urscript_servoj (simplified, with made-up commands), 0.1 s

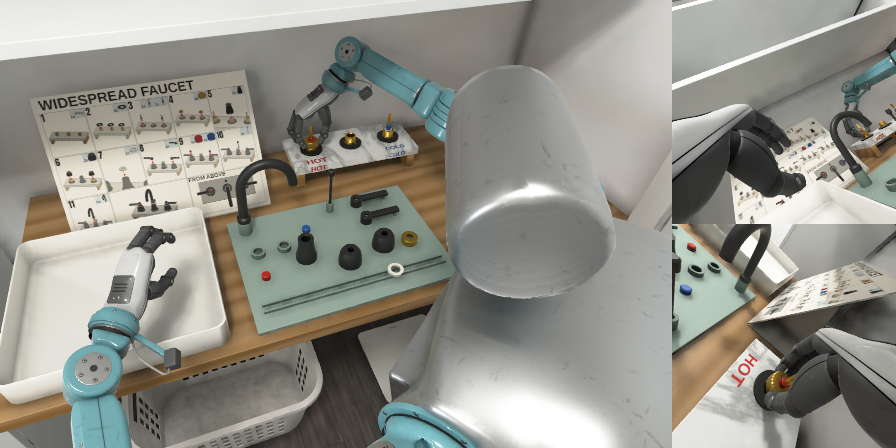R joints 93 40 -60 39 98 -80 -57, 659 -374 90, 0 0 -100, 61 79 0, 27, tips 16 26 124, 21 68 125, 4 69 125. L joints 48 42 -34 98 126 -29 -57, 588 109 148, 35 -78 -51, -37 39 -84, 40, tips 15 -19 124, 21 -75 125, 4 -74 125. Torso joints 229. Base. Camera 81 375 709, 40 -60 -69, -82 -57 2
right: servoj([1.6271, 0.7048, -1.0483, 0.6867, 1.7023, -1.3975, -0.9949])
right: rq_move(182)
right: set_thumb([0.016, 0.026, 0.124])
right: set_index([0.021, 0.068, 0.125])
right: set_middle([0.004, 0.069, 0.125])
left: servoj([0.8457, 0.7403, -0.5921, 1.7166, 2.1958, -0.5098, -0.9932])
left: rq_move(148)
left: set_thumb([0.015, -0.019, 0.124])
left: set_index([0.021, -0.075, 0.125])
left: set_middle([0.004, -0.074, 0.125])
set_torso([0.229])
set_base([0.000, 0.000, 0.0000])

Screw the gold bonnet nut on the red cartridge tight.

right: servoj([1.5920, 0.8533, -1.1398, 1.0243, 1.6123, -1.1901, -0.4992])
right: rq_move(222)
right: set_thumb([0.017, 0.045, 0.119])
right: set_index([0.020, 0.055, 0.122])
right: set_middle([0.005, 0.063, 0.123])
left: servoj([0.8469, 0.7405, -0.5929, 1.7166, 2.1951, -0.5092, -0.9920])
left: set_thumb([0.014, -0.019, 0.124])
left: set_middle([0.004, -0.075, 0.125])
set_base([0.000, 0.000, -0.0002])
